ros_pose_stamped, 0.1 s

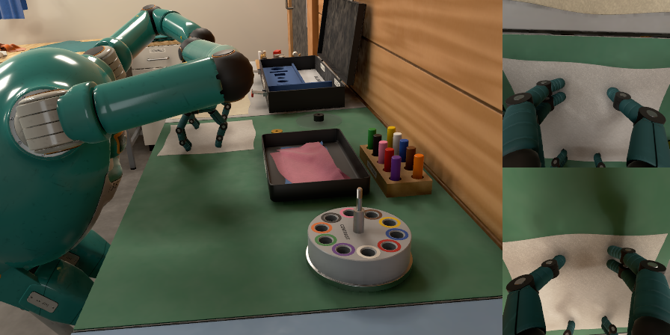R 354 84 17, -2 1 -100, -99 11 2, 62, tips 0 -40 145, 12 39 147, -12 39 147. L 377 260 16, -1 0 -100, 99 -11 -1, 62, tips 0 40 145, 12 -39 146, -12 -39 146. Base. Camera 381 -1054 433, 8 91 -40, 99 -11 -7
right_pose: {position: {x: 0.3537, y: 0.0838, z: 0.0165}, orientation: {x: 0.669, y: -0.743, z: -0.010, w: 0.004}}
right_gripper: {position: 0.0616}
right_thumb: {thumb_x: 0.0000, thumb_y: -0.0399, thumb_z: 0.1451}
right_index: {index_x: 0.0115, index_y: 0.0388, index_z: 0.1467}
right_middle: {middle_x: -0.0115, middle_y: 0.0388, middle_z: 0.1468}
left_pose: {position: {x: 0.3767, y: 0.2600, z: 0.0164}, orientation: {x: -0.743, y: -0.669, z: 0.005, w: 0.003}}
left_gripper: {position: 0.0617}
left_thumb: {thumb_x: 0.0000, thumb_y: 0.0399, thumb_z: 0.1455}
left_index: {index_x: 0.0115, index_y: -0.0389, index_z: 0.1463}
left_middle: {middle_x: -0.0115, middle_y: -0.0388, middle_z: 0.1464}
base: {forward: 0.0000, left: 0.0000, turn_left: 0.000}

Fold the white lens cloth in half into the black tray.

right_pose: {position: {x: 0.3539, y: 0.0838, z: 0.0139}, orientation: {x: 0.669, y: -0.743, z: -0.012, w: 0.006}}
right_gripper: {position: 0.0437}
right_thumb: {thumb_x: 0.0000, thumb_y: -0.0348, thumb_z: 0.1452}
right_index: {index_x: 0.0115, index_y: 0.0338, index_z: 0.1467}
right_middle: {middle_x: -0.0115, middle_y: 0.0339, middle_z: 0.1469}
left_pose: {position: {x: 0.3766, y: 0.2602, z: 0.0138}, orientation: {x: -0.744, y: -0.669, z: 0.006, w: 0.004}}
left_gripper: {position: 0.0443}
left_thumb: {thumb_x: 0.0000, thumb_y: 0.0349, thumb_z: 0.1455}
left_index: {index_x: 0.0115, index_y: -0.0339, index_z: 0.1463}
left_middle: {middle_x: -0.0115, middle_y: -0.0338, middle_z: 0.1464}
base: {forward: 0.0000, left: -0.0001, turn_left: 0.000}
